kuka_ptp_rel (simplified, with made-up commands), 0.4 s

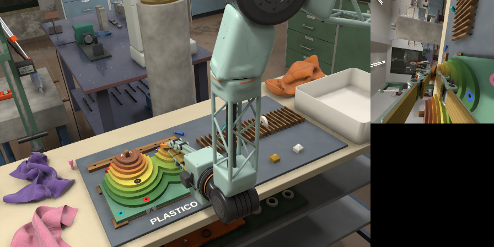R joints -49 70 108 72 -81 89, 788 386 105, 91 -38 -15, -14 6 -99, 23. Torso joints 240. Camera 116 1029 751, 59 -62 -52, -75 -65 -9

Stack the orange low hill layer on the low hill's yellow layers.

PTP_REL {A1 1.52, A2 -7.36, A3 3.20, A4 0.54, A5 14.96, A6 -4.28}
GRIP(23.1)
